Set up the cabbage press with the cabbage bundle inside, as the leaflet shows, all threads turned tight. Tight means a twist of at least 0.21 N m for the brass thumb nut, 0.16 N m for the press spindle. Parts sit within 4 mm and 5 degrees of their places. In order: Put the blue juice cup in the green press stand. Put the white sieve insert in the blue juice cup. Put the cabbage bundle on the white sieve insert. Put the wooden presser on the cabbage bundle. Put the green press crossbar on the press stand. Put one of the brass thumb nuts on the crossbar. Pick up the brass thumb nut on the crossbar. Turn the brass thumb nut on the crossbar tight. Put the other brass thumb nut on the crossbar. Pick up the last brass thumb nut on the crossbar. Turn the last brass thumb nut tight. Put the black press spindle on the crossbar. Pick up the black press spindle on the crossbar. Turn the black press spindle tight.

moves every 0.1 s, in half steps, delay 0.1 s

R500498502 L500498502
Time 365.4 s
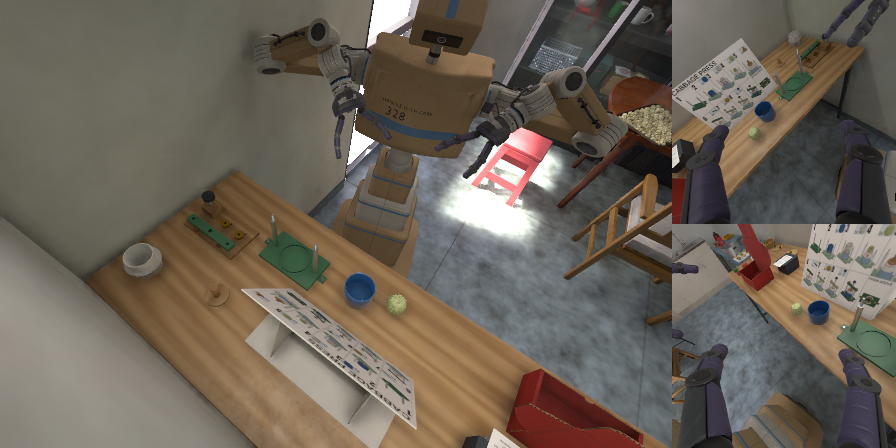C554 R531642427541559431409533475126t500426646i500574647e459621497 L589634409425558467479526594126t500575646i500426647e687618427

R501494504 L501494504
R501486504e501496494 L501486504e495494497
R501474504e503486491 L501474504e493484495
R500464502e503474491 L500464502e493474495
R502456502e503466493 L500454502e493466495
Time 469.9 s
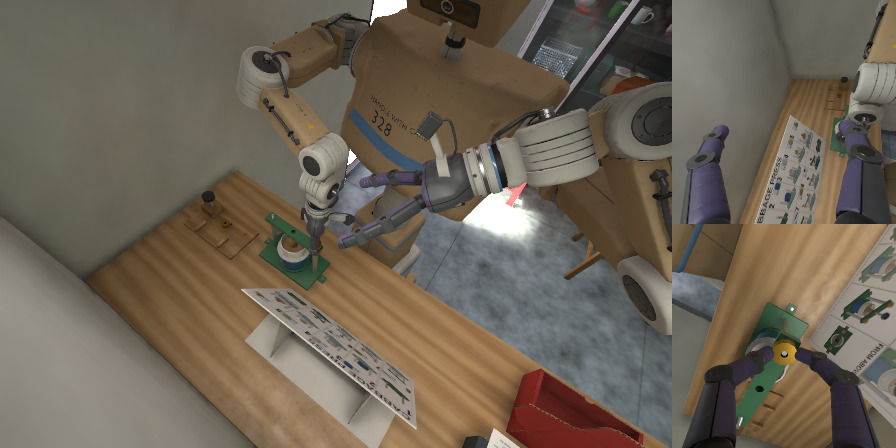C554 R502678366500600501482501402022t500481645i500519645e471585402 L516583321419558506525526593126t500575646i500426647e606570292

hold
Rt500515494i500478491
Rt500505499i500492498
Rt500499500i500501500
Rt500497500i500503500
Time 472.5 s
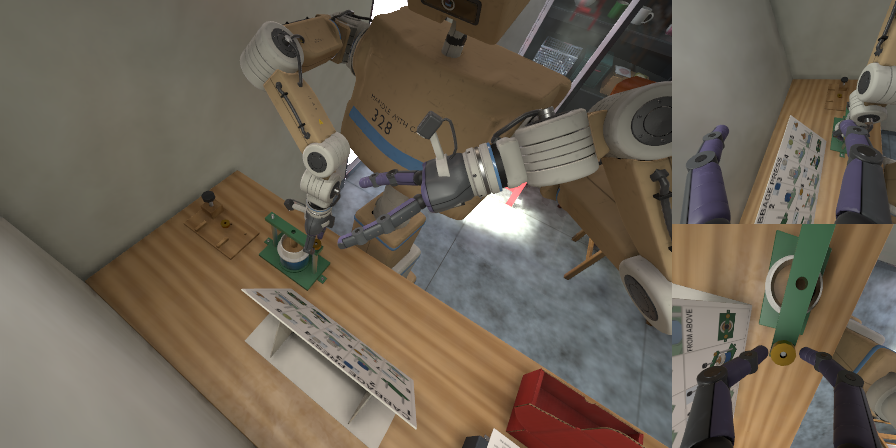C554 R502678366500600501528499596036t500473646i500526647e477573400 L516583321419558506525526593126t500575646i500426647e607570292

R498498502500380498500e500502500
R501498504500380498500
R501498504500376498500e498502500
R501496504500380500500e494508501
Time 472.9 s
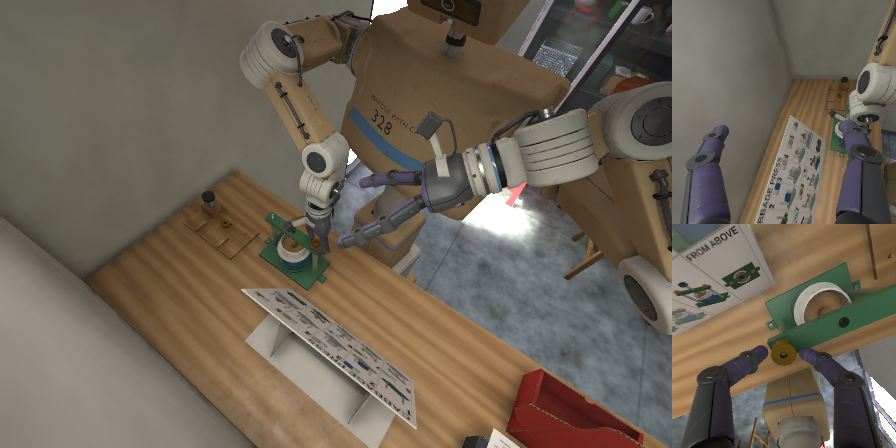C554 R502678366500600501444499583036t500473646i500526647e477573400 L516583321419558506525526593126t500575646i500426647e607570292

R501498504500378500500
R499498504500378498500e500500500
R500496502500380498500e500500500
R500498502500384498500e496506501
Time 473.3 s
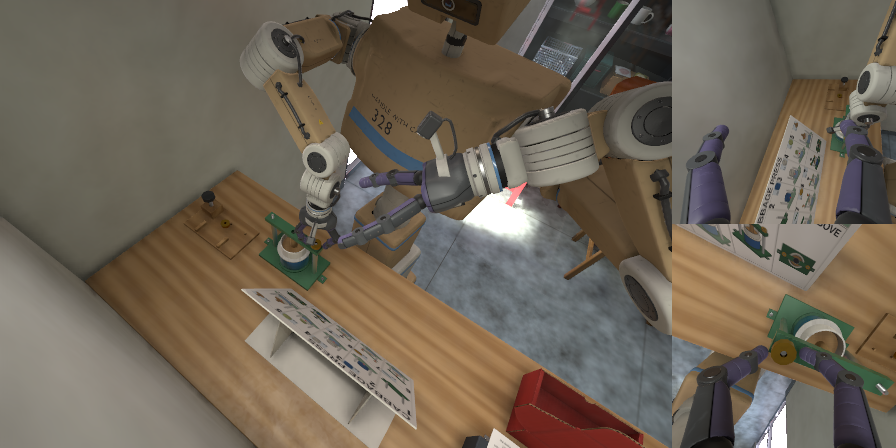C554 R502678366500600501401500511036t500473646i500526647e477573400 L516583321419558506525526593126t500575646i500426647e607570292

R499498504500426500500
hold
hold
R500498502500500500500
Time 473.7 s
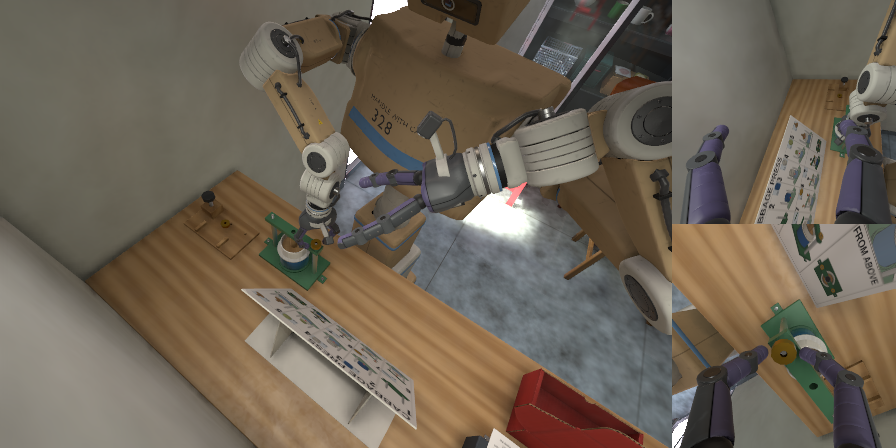C554 R502678366500600501405500468036t500473646i500526647e477573400 L516583321419558506525526593126t500575646i500426647e607570292

hold
R501498504
Rt500504501i500494500
R500496502500502500500
R500496500500504500500t500504500i500494500
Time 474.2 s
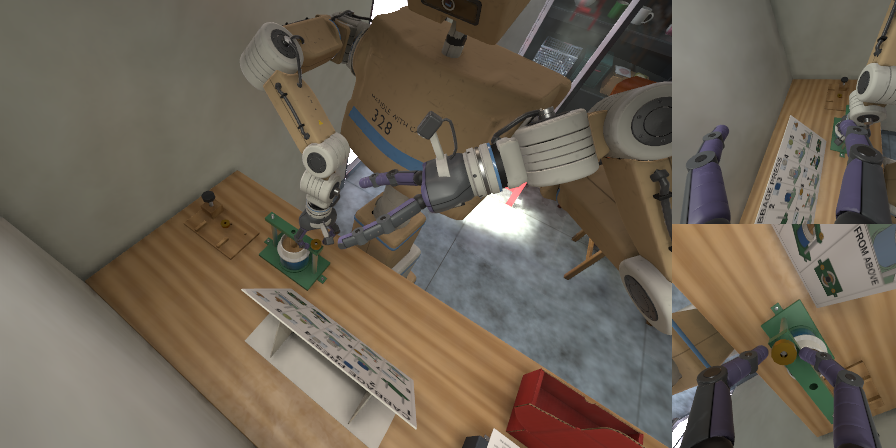C554 R502678366500600501405500468034t500474646i500525647e477573400 L516583321419558506525526593126t500575646i500426647e607570292

Ri500498499
Rt500509497i500487496
Rt500517494i500477490
R501498504498508500500t500521491i500470486
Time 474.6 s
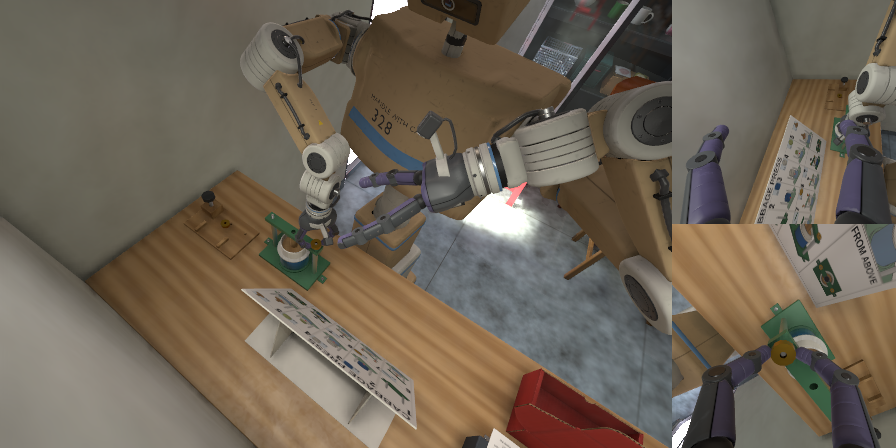C554 R502677366500600502405500470026t500478646i500520647e477573400 L516583321419558506525526593126t500575646i500426647e607570292

R501498504498548500500t500520492i500472487
R501498504500592500500
R501496504500616500500
R501496504500622502500t500518493
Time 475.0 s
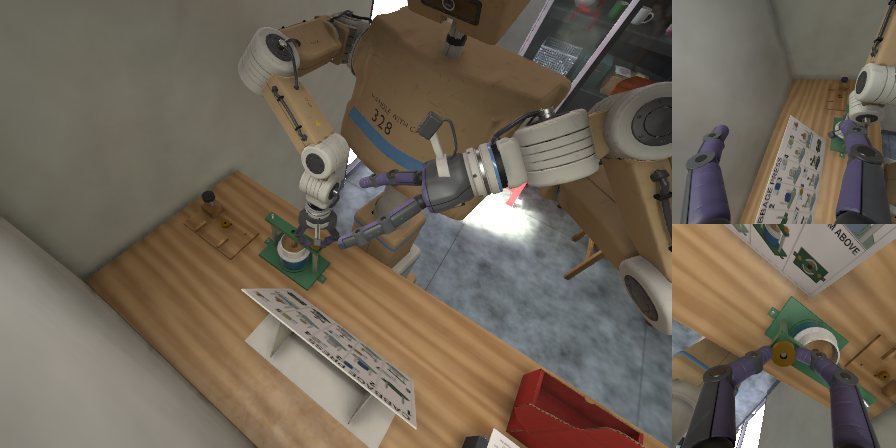C554 R502678366500600501401500513023t500480645i500520646e475576400 L516583321419558506525526593126t500575646i500426647e607570292

R503498504500622502500
R503498504500622502500i500473488
R503496504498622502500
R502496502498620502500t500517493e498514500
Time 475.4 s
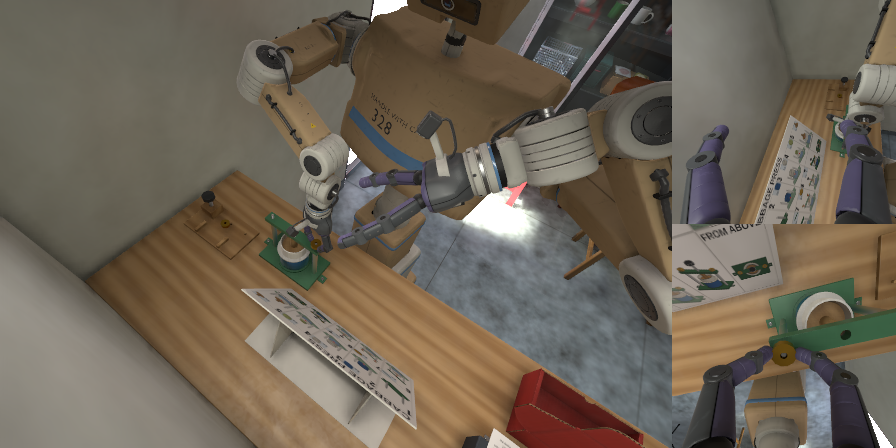C554 R502678366500600502445499584023t500480645i500520646e473582401 L516583321419558506525526593126t500575646i500426647e607570292

R502498502498622502500e496508501
R500498502500624500500t500516494i500474489e502500500
R500496502500622500500
R500496502500622502500e504496497
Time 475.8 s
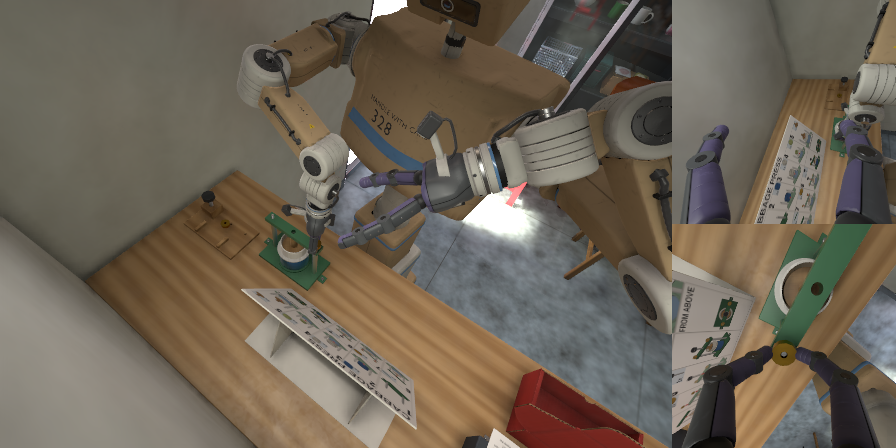C554 R502678366500600501529499596023t500480645i500520646e472584402 L516583321419558506525526593126t500575646i500426647e607570292

R500498502498622502500
R500498502498624502500e500496500
R500498502500622502500e500500498
R500496502500622502500e502496498
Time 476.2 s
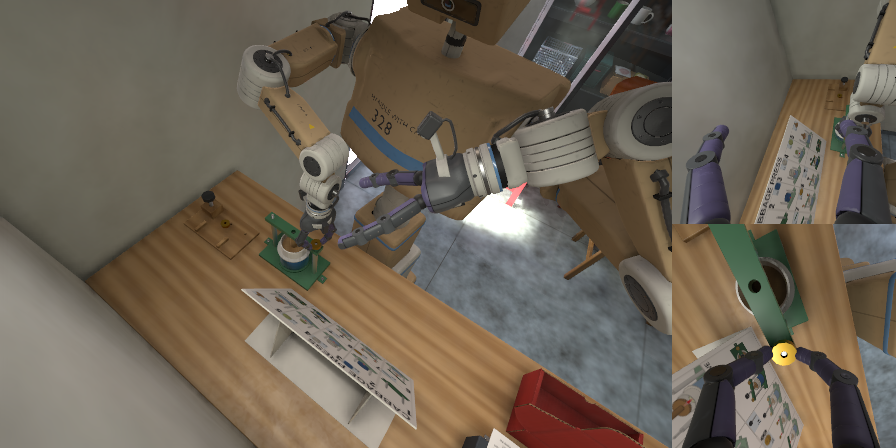C554 R502678366500600501592500540023t500480645i500519646e472584402 L516583321419558506525526593126t500575646i500426647e607570292

R500498502500622500500e498504500
R501498504498622502500t500515495i500476490e498502500
R501498504498622502500i500477490e500500500
R501498504500622502500e502496498
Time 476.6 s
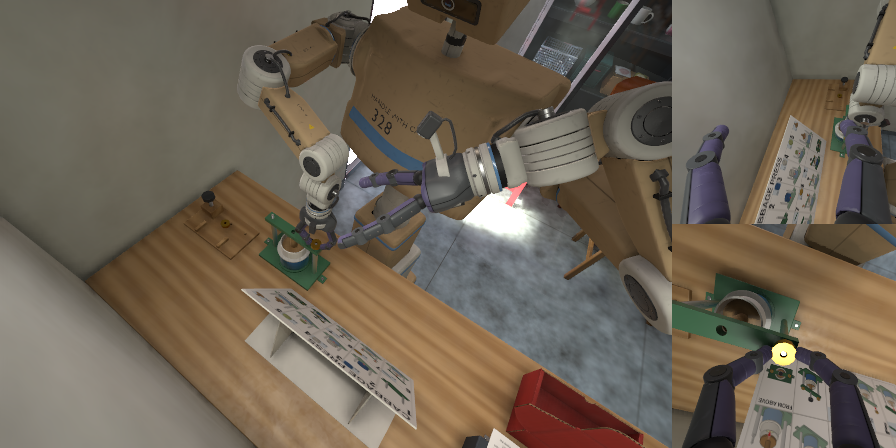C554 R503678366500600501590501456023t500479646i500519646e472584402 L516583321419558506525526593126t500575646i500426647e607570292

R501498504500622500500t500515494i500479491e502500500
R501498504500622500500e502500500
R501498504498622502500t500514495i500480492e498504500
R501498504498612502500t500515495i500479492e500506500
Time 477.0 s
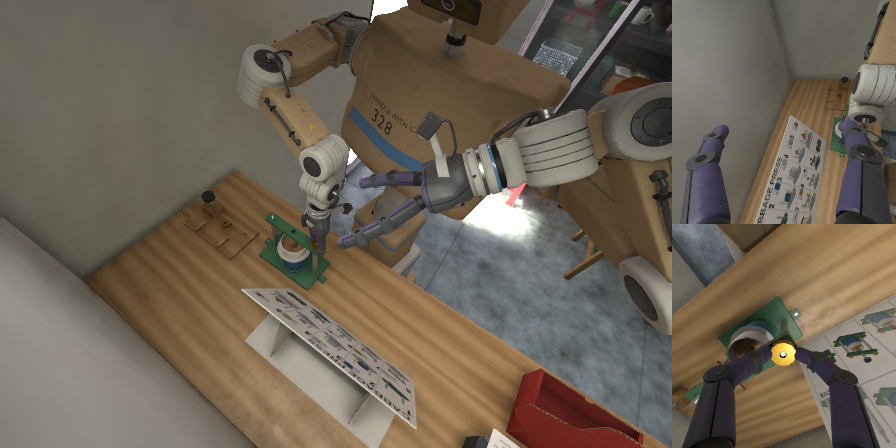C554 R502678366500600501524501403023t500479646i500519646e472584401 L516583321419558506525526593126t500575646i500426647e607570292

R501498504500572500500t500515494
Ri500479491
R501498504500506500500
hold
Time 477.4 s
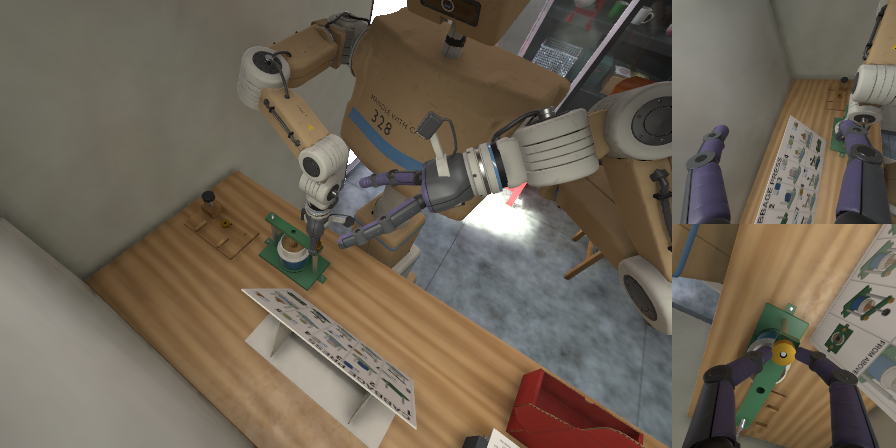C554 R502678366500600501481501402023t500479646i500519646e471585402 L516583321419558506525526593126t500575646i500426647e607570292

hold
Rt500511496i500483494
Rt500504499i500494498
Rt500499500i500501500
Rt500497500i500503500
Rt500495500i500504500
hold
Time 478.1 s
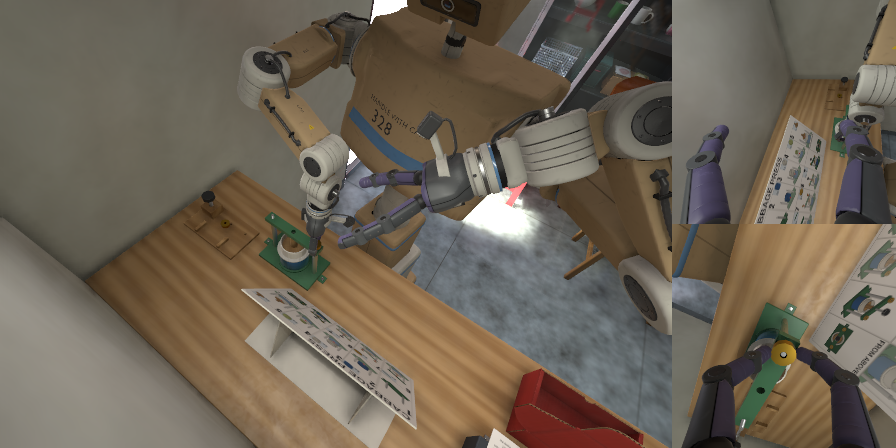C554 R503678366500600501481501402027t500477646i500521646e472585402 L516583321419558506525526593126t500575646i500426647e607570292

Rt500499500i500503500
Rt500499500
R500496502500492500500i500502500
R500496502500452498500
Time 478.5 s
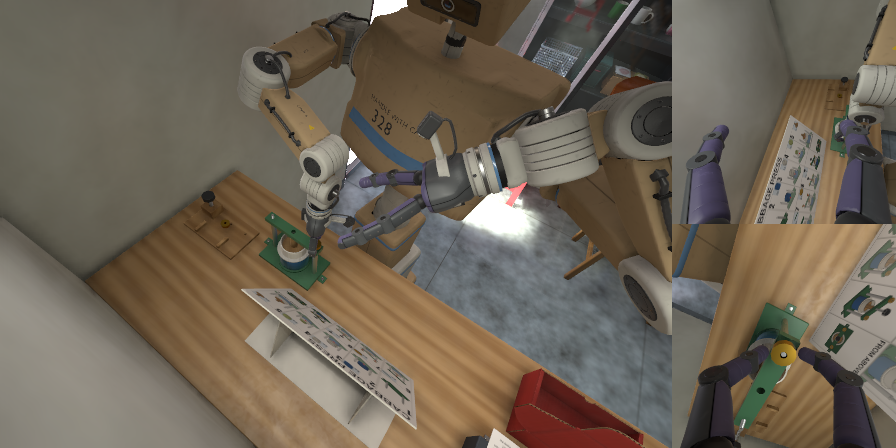C554 R502678366500600501481501402034t500474646i500525646e472585402 L516583321419558506525526593126t500575646i500426647e607570292

R501496504500406498500e508476497
R501498504500382498500
R500498502500378498500
R501498504500380498500e513474496
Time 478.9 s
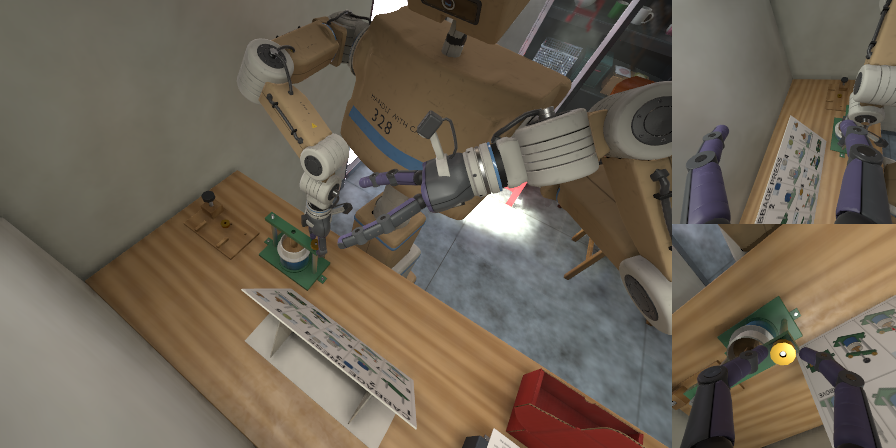C554 R503678366500600501545501411036t500473646i500526646e473581401 L516583321419558506525526593126t500575646i500426647e607570292

R499496504500380498500
R499496504500378498500
R500496502500378498500
R501498504500376498500
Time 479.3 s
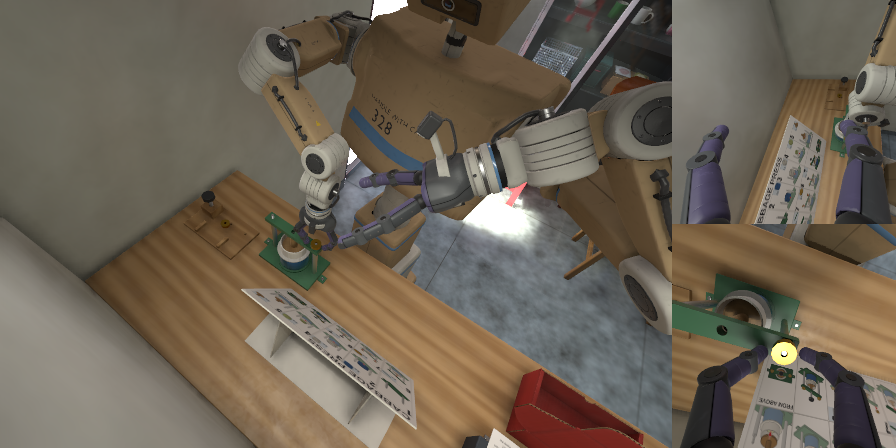C554 R502678366500600501597500477036t500473646i500526646e475576400 L516583321419558506525526593126t500575646i500426647e607570292

R501498504500378500500e504502497
R501498504500378500500
R501498504500378498500e498504500
R499498504500378498500e498504500
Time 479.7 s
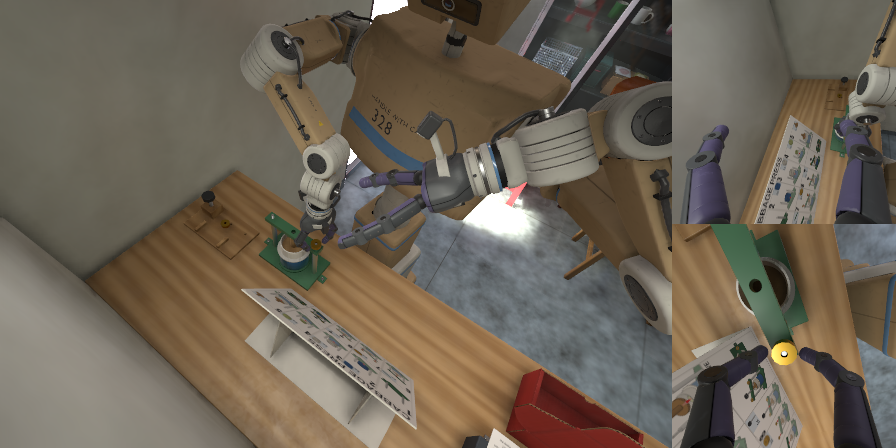C554 R502678366500600501580500559036t500473646i500526646e477574400 L516583321419558506525526593126t500575646i500426647e607570292

R501498504500378498500
R500498502500378498500e504502497
R501496504500378500500e498502500
R499496504500378498500e498502500
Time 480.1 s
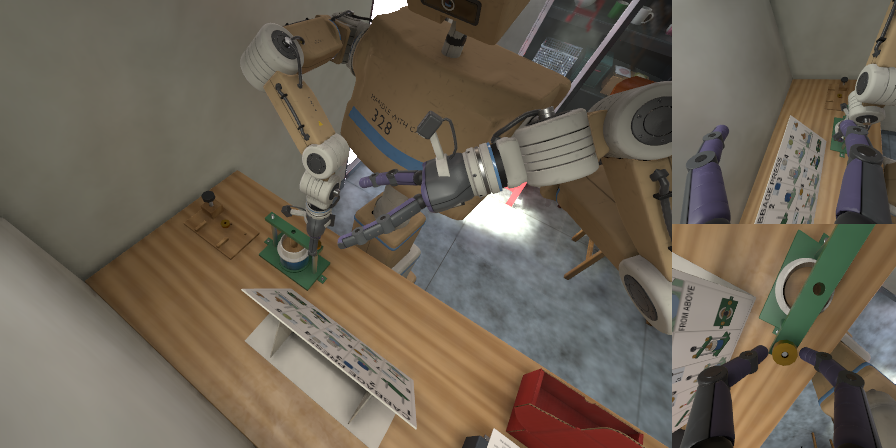C554 R503678366500600502506498600036t500473646i500526646e477573400 L516583321419558506525526593126t500575646i500426647e607570292

R499498504500380498500e498504500
R500498502500380498500
R501498504500376498500e500500500
R501496504500378500500e496506501
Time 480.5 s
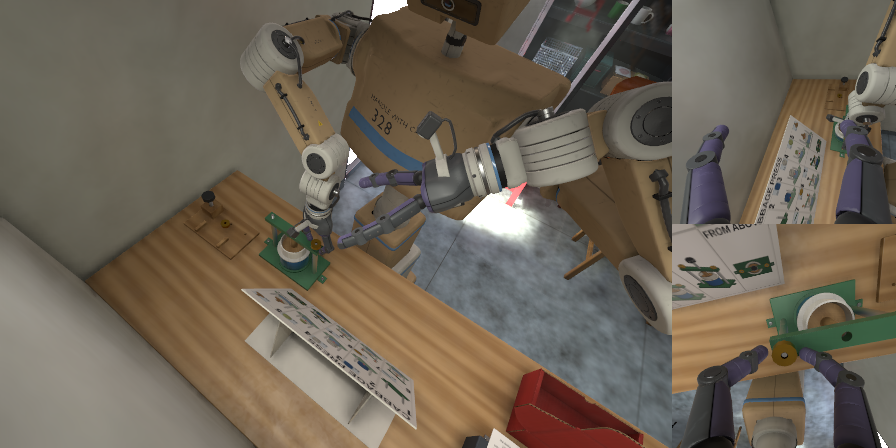C554 R502678366500600502428499569036t500473646i500526646e477573400 L516583321419558506525526593126t500575646i500426647e607570292

R501498504500376498500
R500498502500378498500e498502500
R501498504500386498500
R499498504500428500500
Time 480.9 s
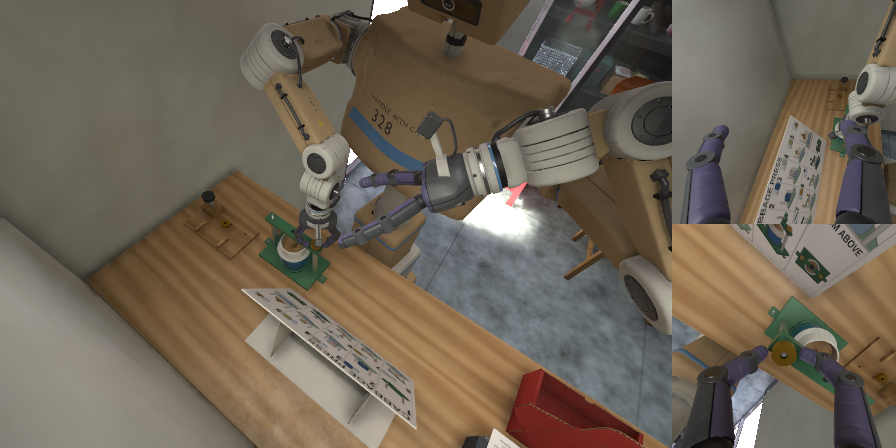C554 R503678366500600501401500488036t500473646i500526646e477573400 L516583321419558506525526593126t500575646i500426647e607570292

R499498504500472500500
hold
hold
R501498504500478500500t500506500i500494500
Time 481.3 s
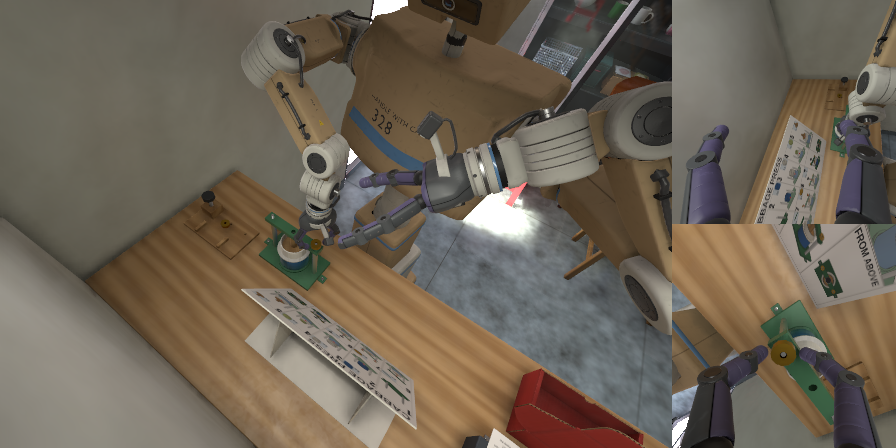C554 R502678366500600502406500467036t500473646i500526646e477573400 L516583321419558506525526593126t500575646i500426647e607570292

R501498504500458500500t500503499i500496499
R501496504500466500500t500511497i500484495
Rt500504500i500496500
R501498504498498500500t500499501i500501501
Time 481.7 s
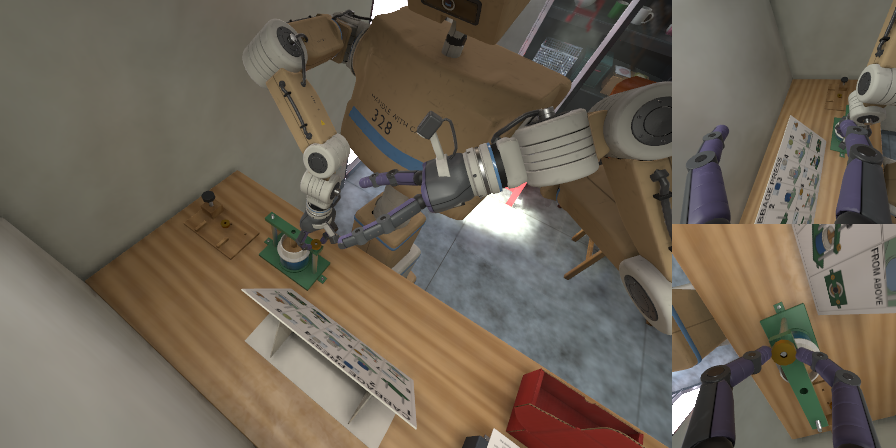C554 R502678366500600502414500449024t500479645i500520645e479571400 L516583321419558506525526593126t500575646i500426647e607570292

R501498504498508500500t500508498i500486496
R501498504500548500500t500518492i500472487
R501498504500592500500t500525488i500464480
R501498504500616500500t500523489i500465481
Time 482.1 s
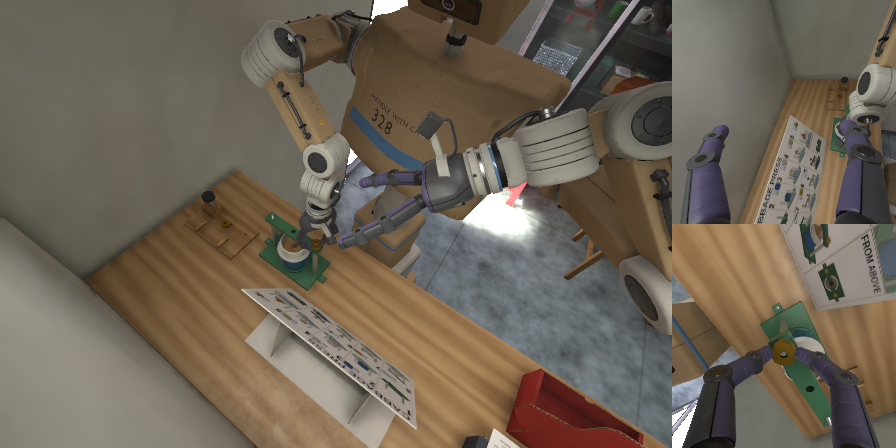C554 R502678366500600501405500469022t500480645i500519646e478572400 L516583321419558506525526593126t500575646i500426647e607570292

R501496504498620502500t500524489i500464481
R501496504498622502500
R501496504500624502500
R501496504500622500500
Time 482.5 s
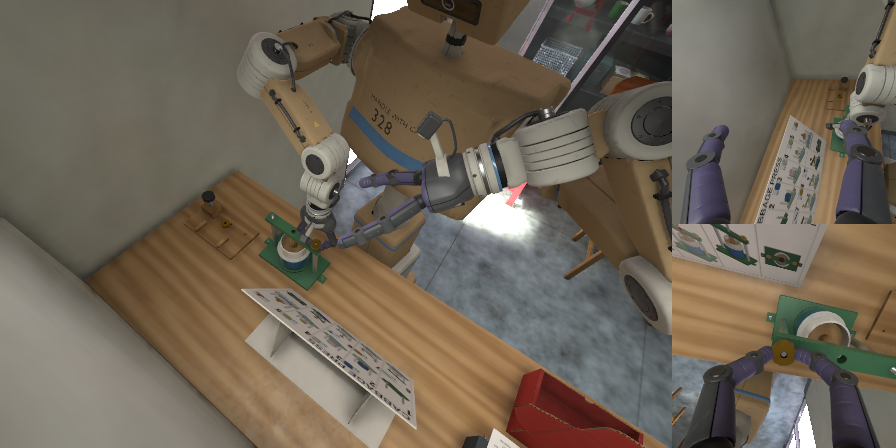C554 R502678366500600501415499552021t500481645i500518645e474578401 L516583321419558506525526593126t500575646i500426647e607570292

R500496502500622502500
R501496504500622502500
R501498504498622502500e500508500
R501498504498622502500
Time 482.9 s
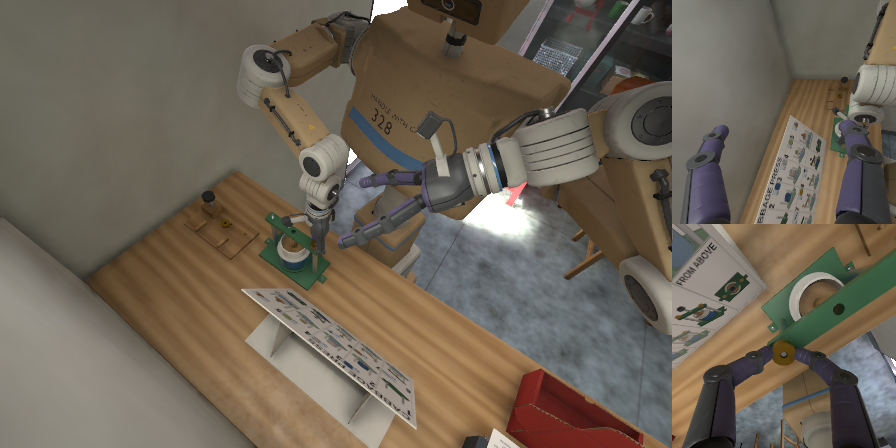C554 R503678366500600501485499599021t500481645i500518645e472584402 L516583321419558506525526593126t500575646i500426647e607570292

R501496504500622502500e502498498
R501496504500622500500e500500500
R501498504500622502500e504496497
R501496504500620502500
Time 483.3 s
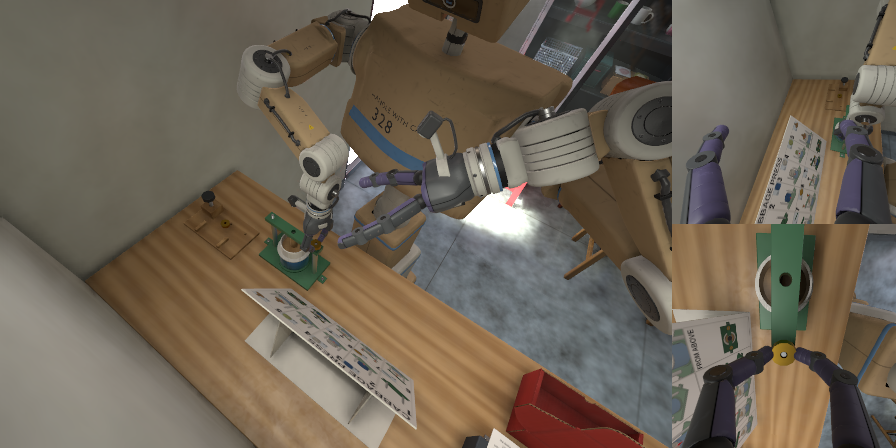C554 R503678366500600501566499575021t500481645i500518645e472584402 L516583321419558506525526593126t500575646i500426647e607570292

R501496504500624502500e502498498
R501498504500624500500e500498500
R501498504498620502500e500496498
R501496504498612502500e500504500
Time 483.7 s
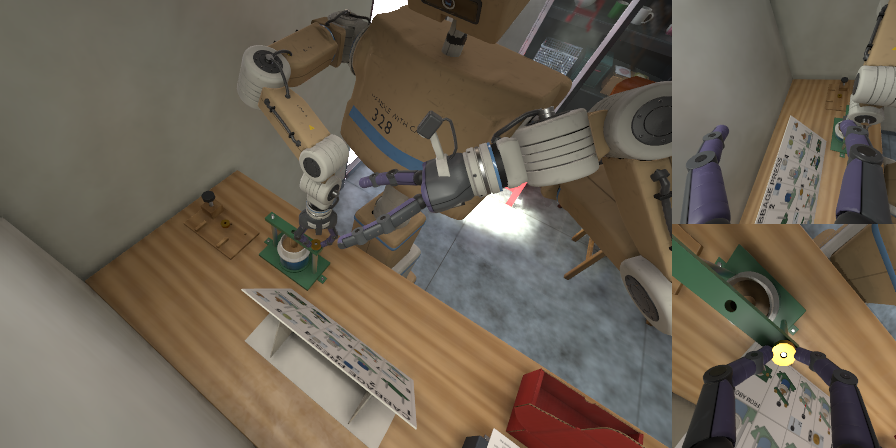C554 R503678366500600501600500498021t500480645i500518645e472584401 L516583321419558506525526593126t500575646i500426647e607570292

R501496504500600500500e502498500
R501496504500586500500
R501498504500578500500e500500500
R501496504500564500500e502494500
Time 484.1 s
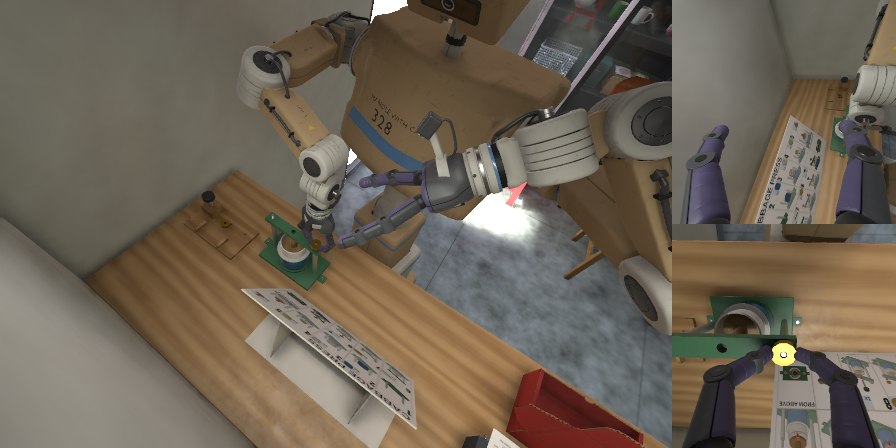C554 R503678366500600501576501435021t500481645i500518645e472584402 L516583321419558506525526593126t500575646i500426647e607570292

R501496504500548500500
R501496504500528500500
R501496504500512500500
hold
